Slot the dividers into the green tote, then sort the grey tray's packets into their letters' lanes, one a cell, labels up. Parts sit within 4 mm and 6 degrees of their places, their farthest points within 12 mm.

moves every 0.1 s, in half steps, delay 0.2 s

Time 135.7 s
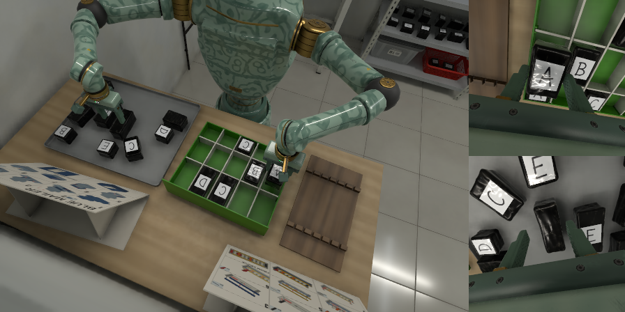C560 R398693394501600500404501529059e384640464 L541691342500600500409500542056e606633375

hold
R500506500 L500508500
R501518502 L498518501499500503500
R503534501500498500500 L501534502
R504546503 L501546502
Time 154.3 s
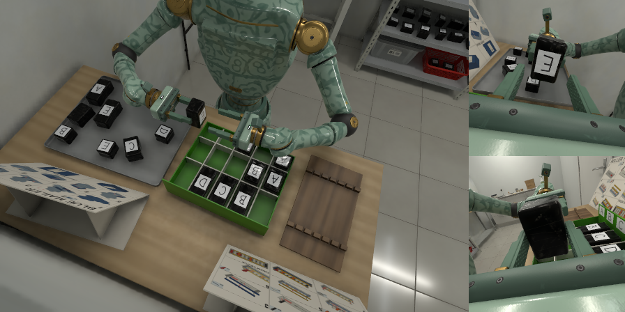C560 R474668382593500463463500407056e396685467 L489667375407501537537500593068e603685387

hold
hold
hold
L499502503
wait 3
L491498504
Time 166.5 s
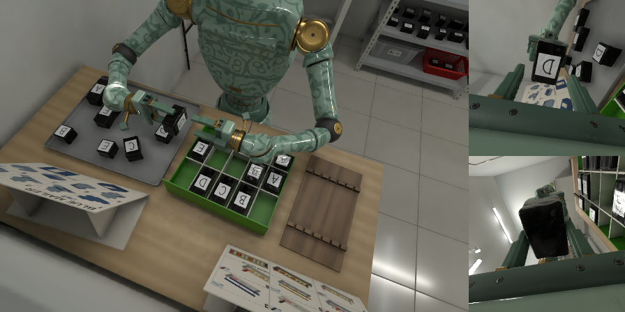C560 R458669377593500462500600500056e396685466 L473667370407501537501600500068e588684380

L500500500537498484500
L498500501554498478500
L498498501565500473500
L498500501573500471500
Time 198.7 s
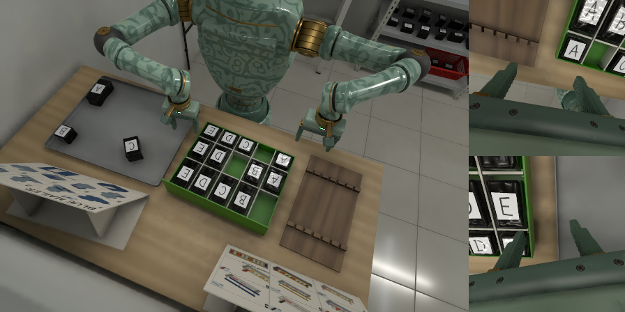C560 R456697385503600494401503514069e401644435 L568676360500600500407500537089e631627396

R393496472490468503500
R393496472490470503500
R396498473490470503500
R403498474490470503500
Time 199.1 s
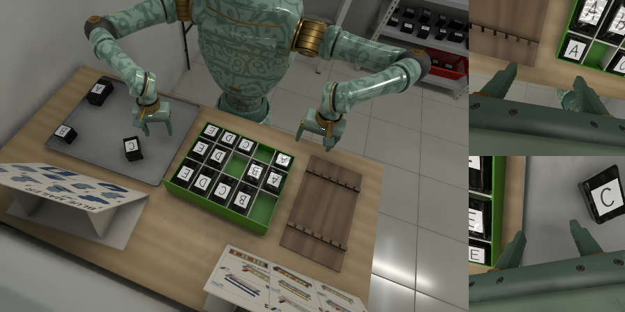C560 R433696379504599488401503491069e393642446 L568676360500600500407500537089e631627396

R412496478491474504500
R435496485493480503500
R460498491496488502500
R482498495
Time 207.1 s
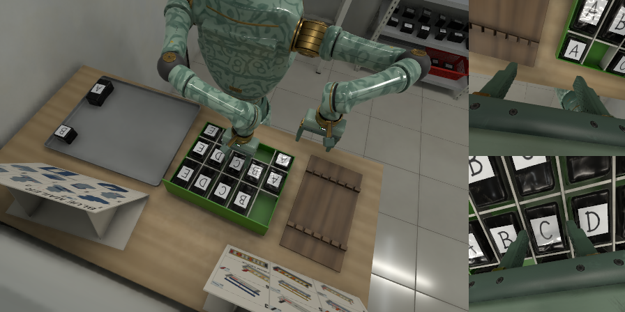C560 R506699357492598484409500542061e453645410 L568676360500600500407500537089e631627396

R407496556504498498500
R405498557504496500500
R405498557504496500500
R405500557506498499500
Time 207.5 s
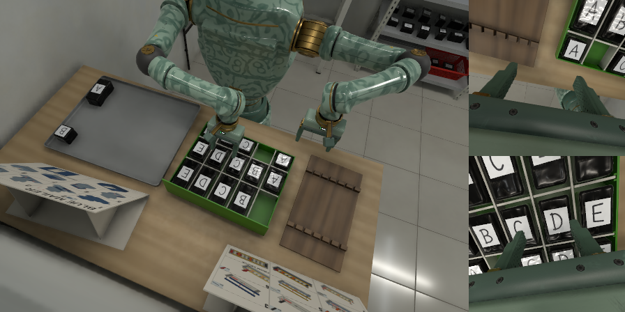C560 R488697368494599485408500540070e432644415 L568676360500600500407500537089e631627396

R404500558506498499500e405508552
R406500559504496500500
R406500559504496500500
R405500557504498500500
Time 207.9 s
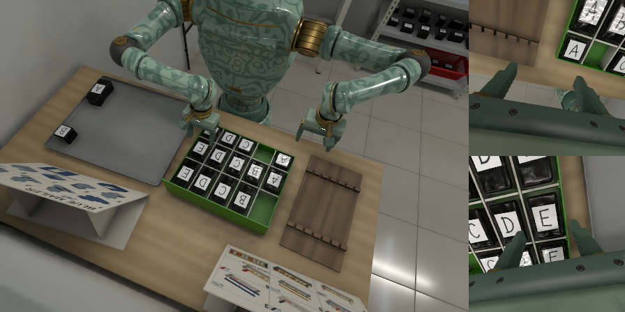C560 R471697378495599487408500539070e412644425 L568676360500600500407500537089e631627396

R405500557506498499500
R404500558
R404500558504496498500
R404500560504496500500
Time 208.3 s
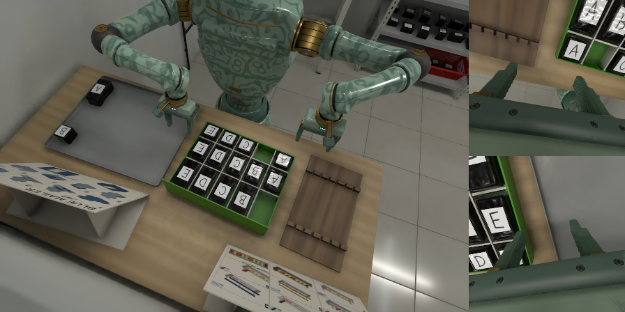C560 R452697390496599490407500537070e395644442 L568676360500600500407500537089e631627396

R405500557504496500500
R405500557504498500500
R405500557504498500500
R405500557504498500500
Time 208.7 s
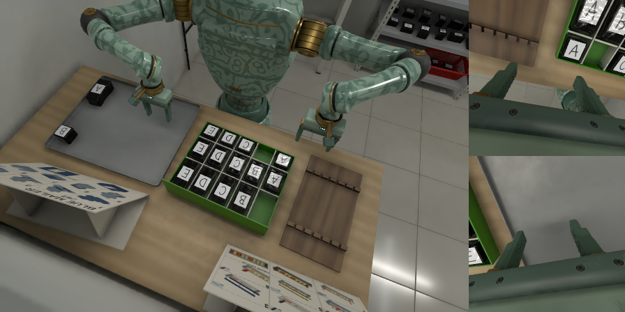C560 R429697404497600492406500534070e384643462 L568676360500600500407500537089e631627396

R405498557504496500500
R405498557504496500500
R405498557504498500500
R405500557504498500500
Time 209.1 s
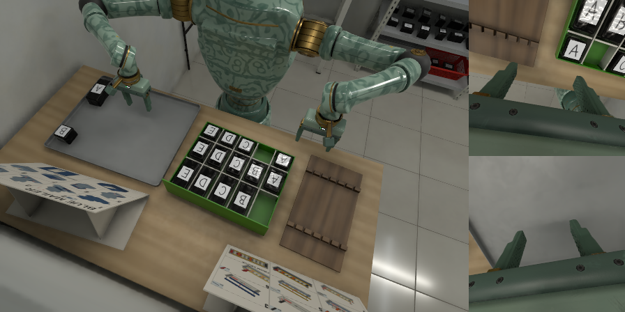C560 R410696416498600494405500532070e380642483 L568676360500600500407500537089e631627396

R406500559504498500500
R405498557504496500500
R405498557504496500500
R407498556504498500500
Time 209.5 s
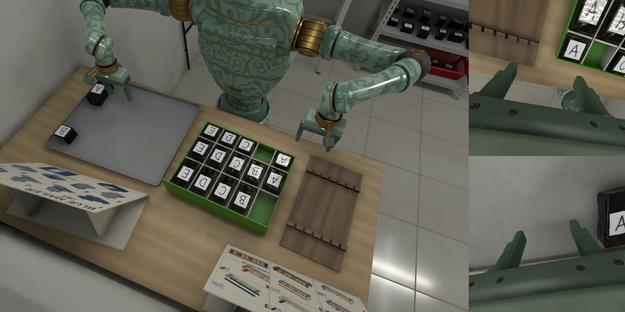C560 R390696428500600497405501530070e381642500 L568676360500600500407500537089e631627396

R413498553504498500500
R423498548
R444500536503498501500
R466500521
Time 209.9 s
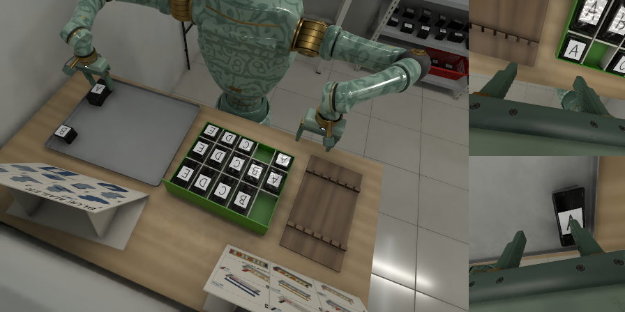C560 R372696439501600499404501528070e383642510 L568676360500600500407500537089e631627396

R484498508
R495498503
hold
hold
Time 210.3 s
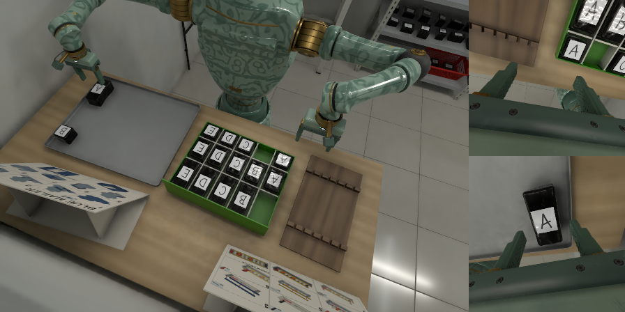C560 R367696442501600500404501528070e383642511 L568676360500600500407500537089e631627396

hold
hold
R502500499
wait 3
R503508501
R504522500
R507538501
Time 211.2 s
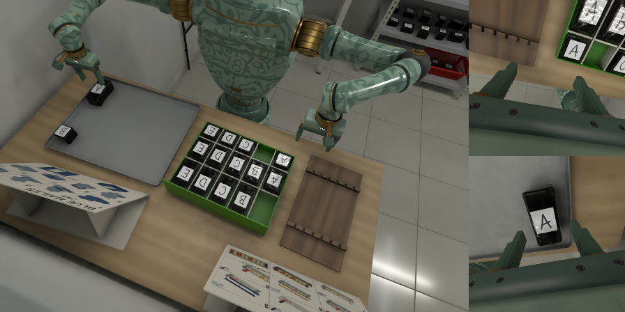C560 R368697442500600500404500527070e383642511 L568676360500600500407500537089e631627396

R507548501
R504542500
R503530501
R500514500
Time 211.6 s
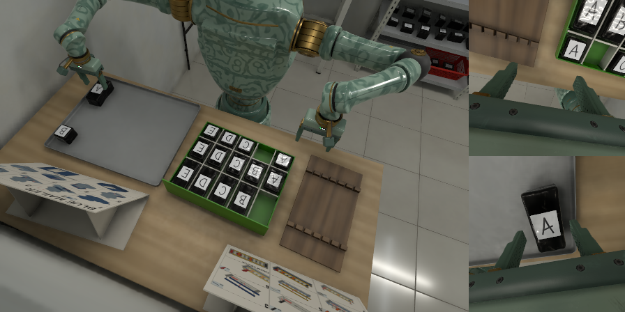C560 R369705442500600500404500528070e383643511 L568676360500600500407500537089e631627396

hold
hold
R501498502500500500497
hold
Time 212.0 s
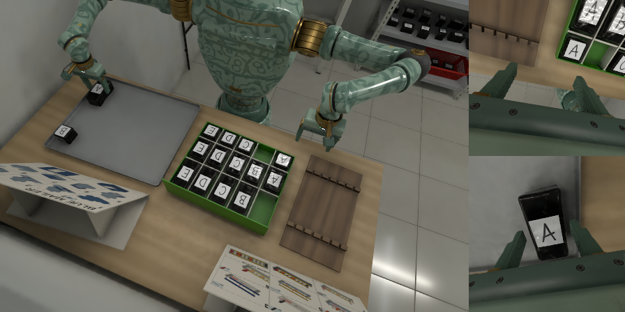C560 R369708442500600500404500528070e383643511 L568676360500600500407500537089e631627396

R500498500500500500497
R500500500500500500497
R500500500500500500497
R501500502500500500497
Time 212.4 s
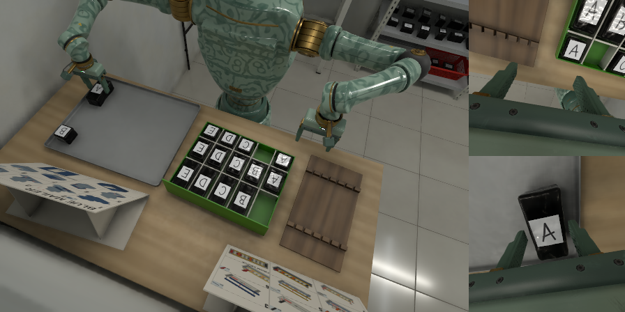C560 R369708442500600500404500528062e383643511 L568676360500600500407500537089e631627396

R501498502500500500497
R501498502500500500497
R500498500500500500497
R500500500500500500497
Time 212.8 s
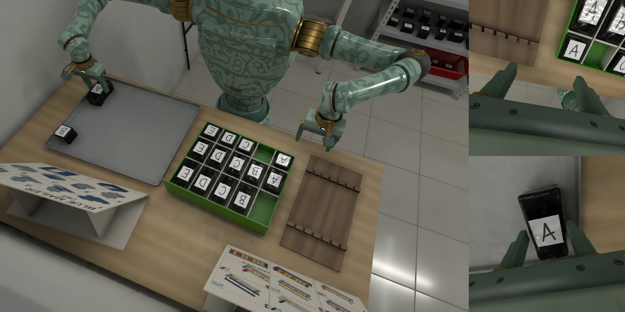C560 R369708442500600500404500528056e383643511 L568676360500600500407500537089e631627396

R500500500500500500497
hold
R500500500500500500497
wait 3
R500498500
R500488500
R500470500
R501444502
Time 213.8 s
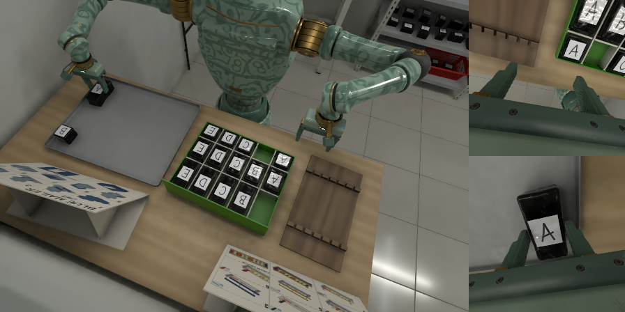C560 R369707442500600500404500528056e383643511 L568676360500600500407500537089e631627396

R505424497
R524426477500502500500
R545444456
R564470436500502500500
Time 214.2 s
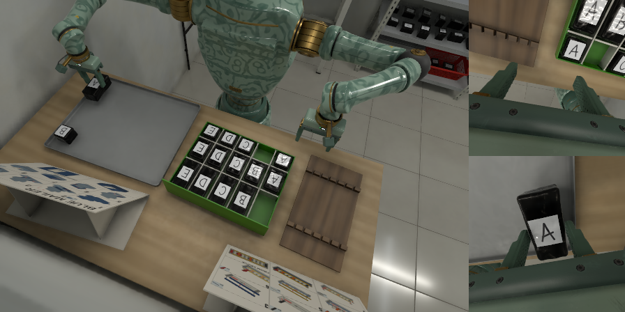C560 R369695441500600500404500528056e383642510 L568676360500600500407500537089e631627396

R574490429500504500500e486492434
R578498427500504500500
R579498424498504501500
R580500426
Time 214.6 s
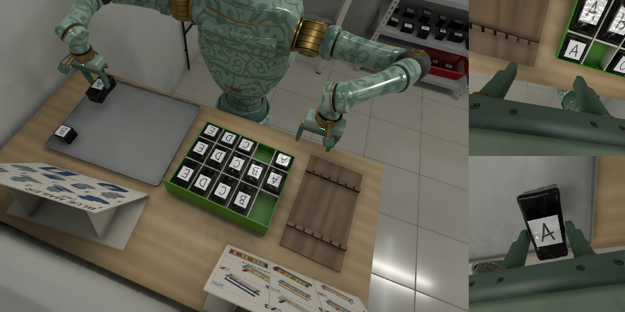C560 R385690425500600501405500530056e380641496 L568676360500600500407500537089e631627396

R580500426499504498500
R580500426499504498500
R579498424499504498500
R579498424
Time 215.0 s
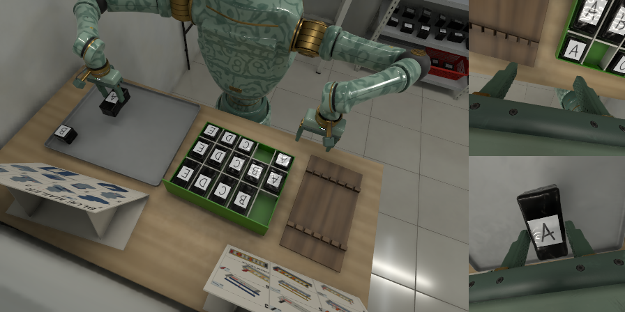C560 R399690412500600501406500533056e381641477 L568676360500600500407500537089e631627396

R578498427500504500500
R580498426498504501500
R579498424497504499500
R577498425
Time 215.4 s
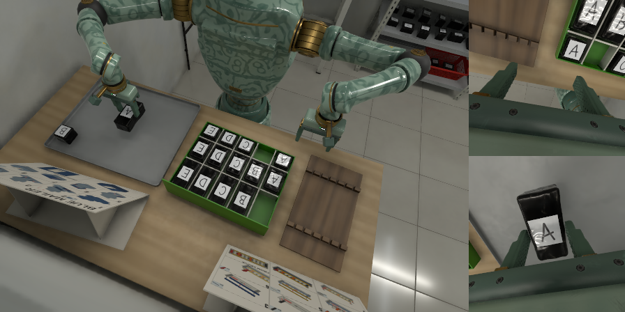C560 R415690395500600501406499535056e387641457 L568676360500600500407500537089e631627396

R578498427499504498500
R578498427
R577500425498504501500
R575498426
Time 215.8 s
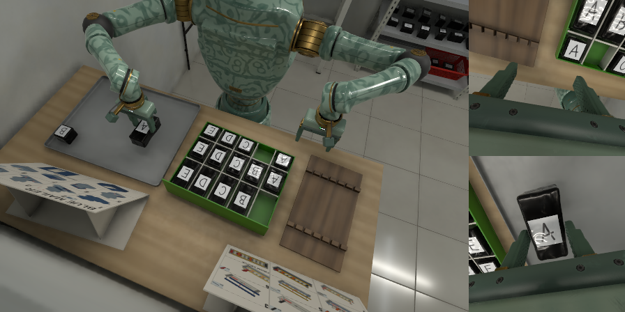C560 R434690377501600501407500538056e398641438 L568676360500600500407500537089e631627396

R577498425498504501500
R577498425
R575498426498504501500
R569498431
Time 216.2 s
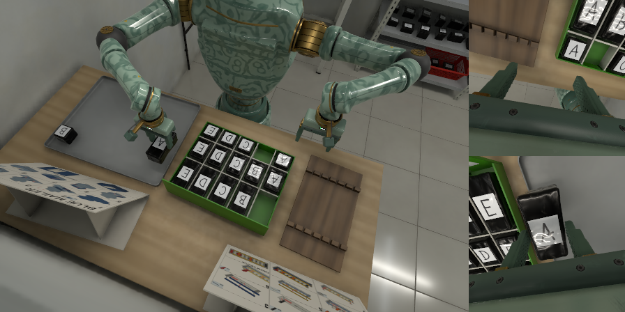C560 R450690361500600501409500540056e415641423 L568676360500600500407500537089e631627396

R562498439497502499500
R545498456497502499500
R526498472
R509498487
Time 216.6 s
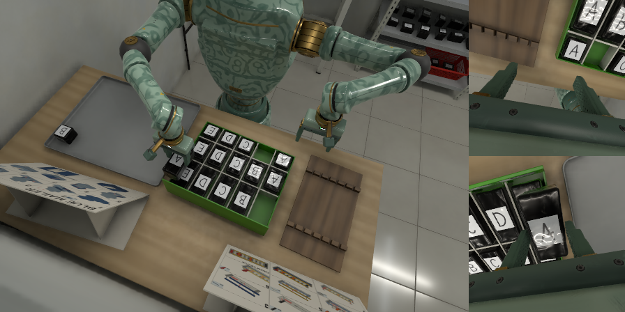C560 R463690349500600501409500542056e435640414 L568676360500600500407500537089e631627396

hold
hold
hold
hold
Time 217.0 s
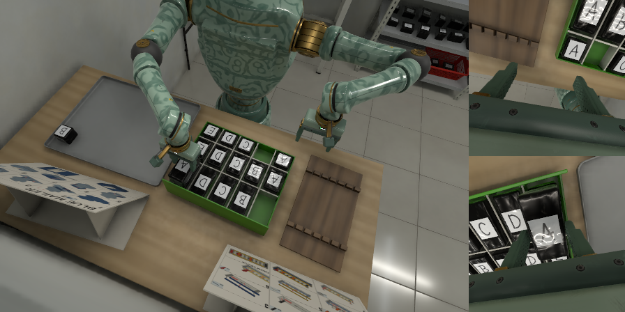C560 R465691347500600500409500542056e438639413 L568676360500600500407500537089e631627396

hold
R499496503
hold
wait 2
B500502500
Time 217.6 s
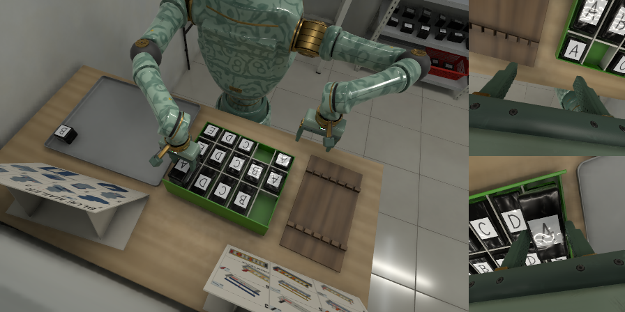C560 R465690347500600500409500542056e437639413 L568676360500600500407500537089e631627396

B500508500
B500517500
B500527500
B500535500
B500542500
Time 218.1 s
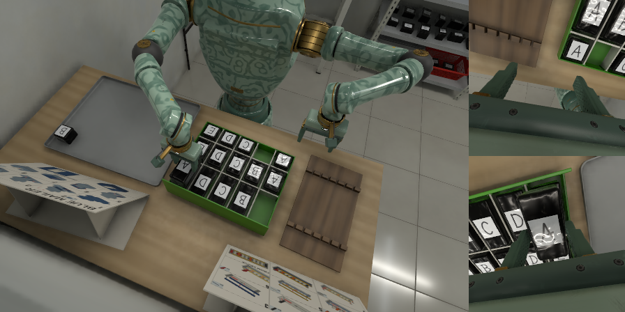C560 R469690345501600500409501542056e443639411 L572676358500600500407500537089e637627394

B500548500
B500552500
B500555501
B501557501
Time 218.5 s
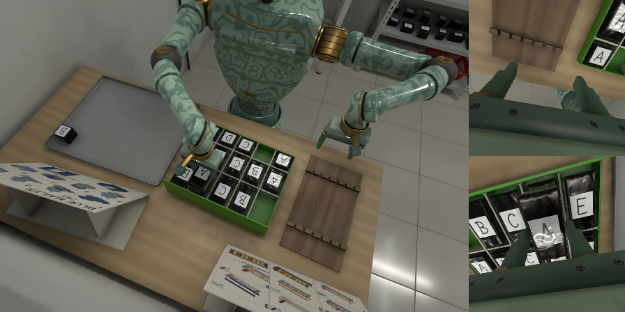C560 R486690338500600500409500542056e461639403 L589676351500600500407500537089e655627387

B501557500
B500554500
B500551500
B500546500
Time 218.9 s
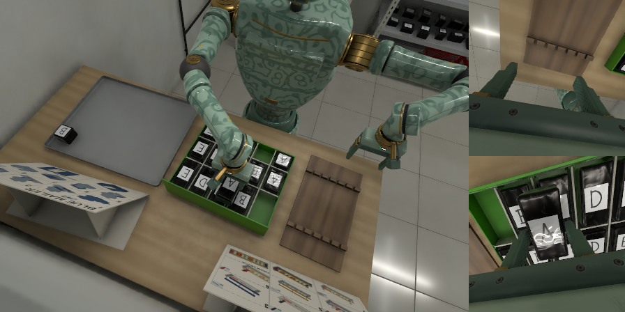C560 R508690329500600500409500542056e483639394 L612676342500600500407500537089e677627378

B500540500
B500532501
B500524501
B500515500
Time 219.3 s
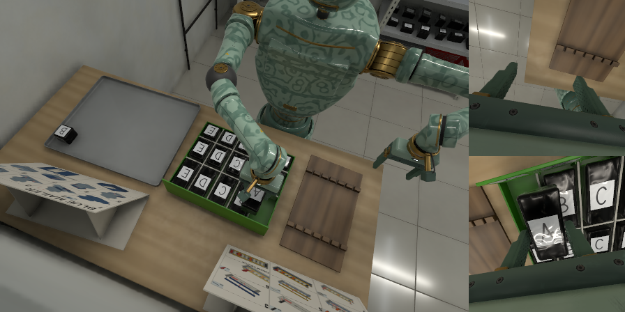C560 R527690321500600500409500542056e499639388 L631676335500600500407500537089e693627371

hold
R496498502
hold
hold
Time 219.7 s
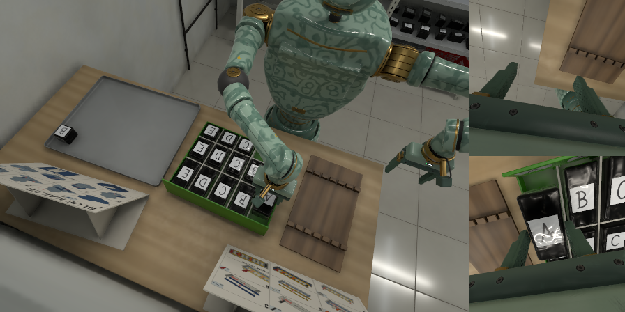C560 R530690320500600500409500542056e503639386 L634676333500600500407500537089e697627370

hold
hold
hold
R497508495
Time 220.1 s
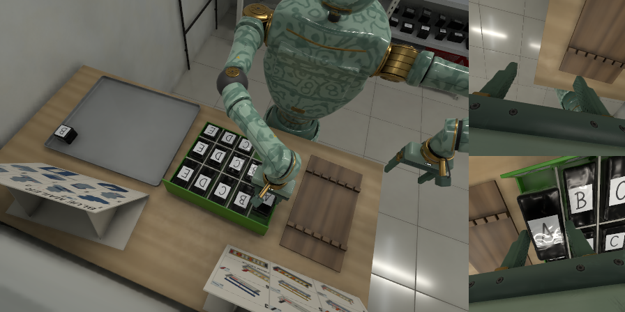C560 R530690320500600500409500542056e503639387 L634676333500600500407500537089e696627370

R495518489
R493534486
R496546487500498500500
R498554492
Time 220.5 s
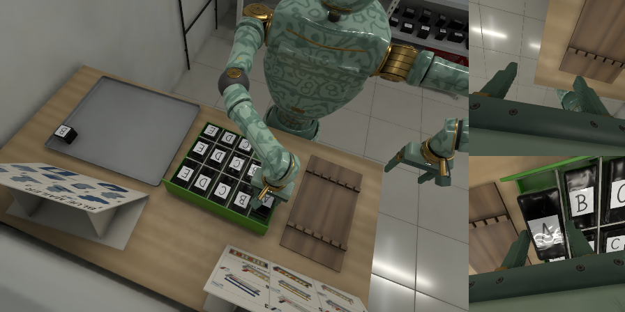C560 R529693319500600500409500542056e505641386 L634676333500600500407500537089e696627370

R501556497
R500544500
R498528501500500500505
R499512503
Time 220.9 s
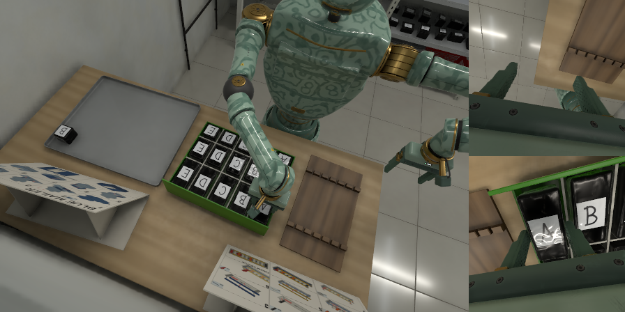C560 R529706317500600501409500541056e508648385 L634676333500600500407500537089e696627370

R501502502
R501500502
hold
hold
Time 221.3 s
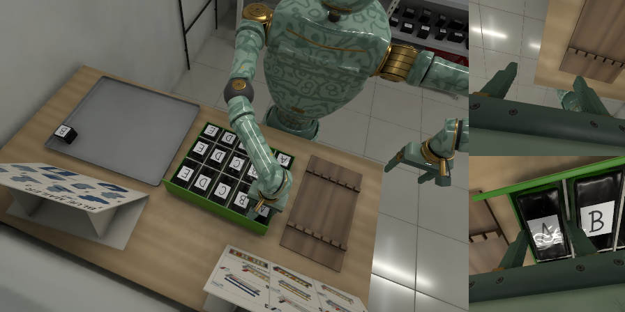C560 R529707317501600501409500541061e508649386 L634676334500600500407500537089e696627370

hold
R500490500
R498478501
R493458503
R482446509498500501500
R450456520496500502500
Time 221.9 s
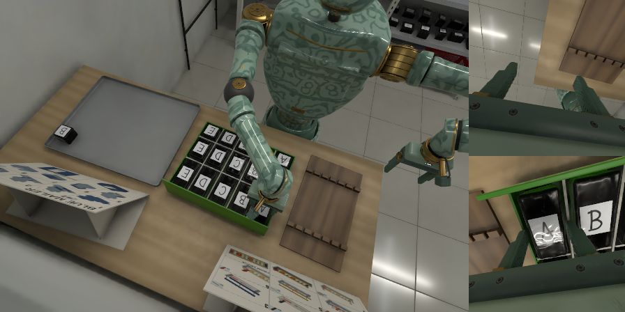C560 R529704317501600501409500541061e507646386 L634676333500600500407500537089e696627370

R420478532495500503509
R402492536495500503500
R398496538493498503500
R401496539493498503500
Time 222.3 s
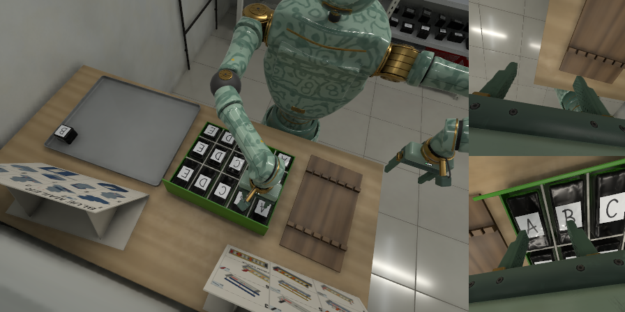C560 R514697323499600497409500541070e490643391 L634676333500600500407500537089e696627370

R400496541495500503500e419508557
R399496540495500503500
R398498538493500503500
R400496537493498503500
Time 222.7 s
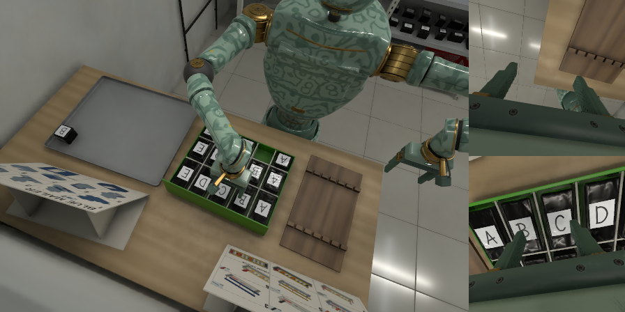C560 R493696331496600491409500541070e472644403 L634676334500600500407500537089e697627370

R401496539493498503500
R401496539493500503500
R399496540493500503500
R399496540495500503500
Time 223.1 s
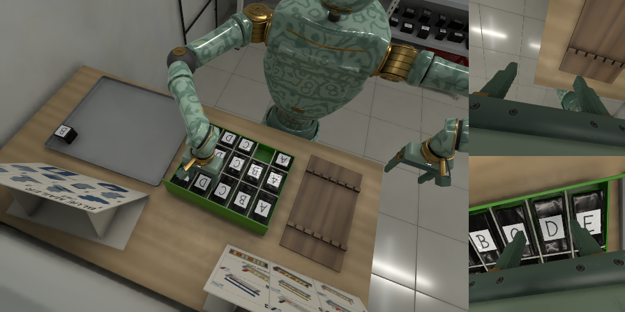C560 R472696339494599485408500540070e460644417 L634676334500600500407500537089e696627370

R401496539495500503500
R401496539493500503500
R401496539493498503500
R401496539493498503500
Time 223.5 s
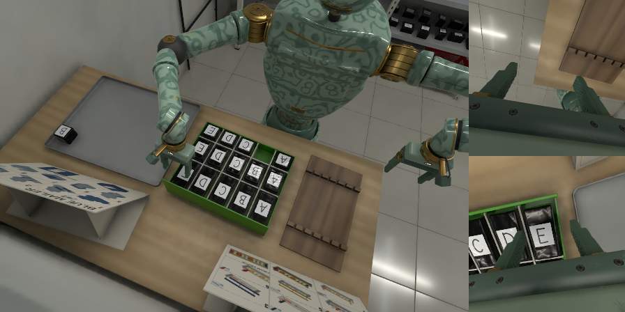C560 R454695346493598481408501540070e453644429 L634676334500600500407500537089e696627370

R401494539493500503500
R401494539493500503500
R401496539493500503500
R401496539493500503500
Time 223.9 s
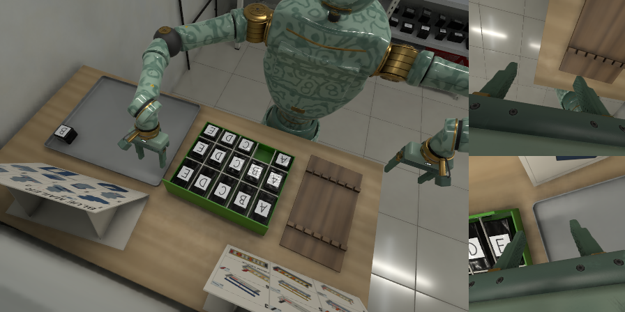C560 R430694355491596475408501539070e449644439 L634676334500600500407500537089e696627370

R401496539493500503500
R399496540492500506500
R403496538494498505500
R409496537493500503500
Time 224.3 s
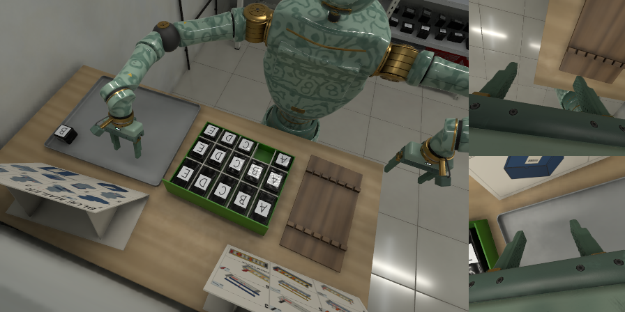C560 R409694363488595470408501538070e447645444 L634676334500600500407500537089e696627370

R420494532493500503500
R441496524
R464496513
R485498505499500503500
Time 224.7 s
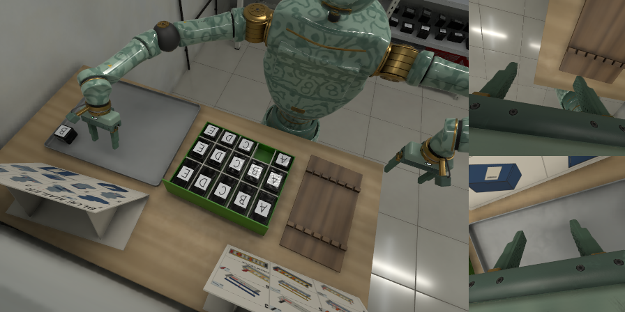C560 R392693370487593466407501537070e448645442 L634676334500600500407500537089e696627370

R495498503
hold
R500498500
B500499500
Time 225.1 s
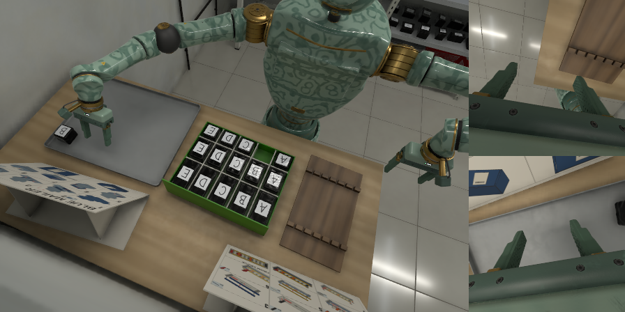C560 R390693371486593465407500537070e448645441 L634676334500600500407500537089e696627370

B500493500
B500483500
B500470501
B499459501
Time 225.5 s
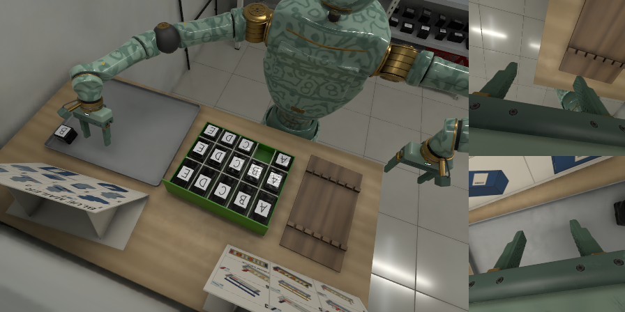C560 R389693371486593465407500537070e445645442 L633676334500600500407500537089e694627371

B499451500
B499447500
B500446501
B500449501
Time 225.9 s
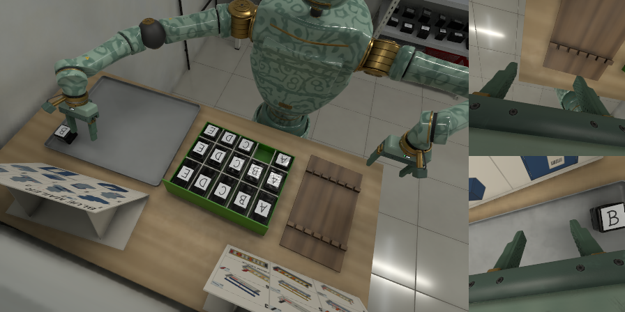C560 R372693378486593465407500537070e427645449 L616676341500600500407500537089e676627379

B499455500
B499464500
B500475500
B500488500
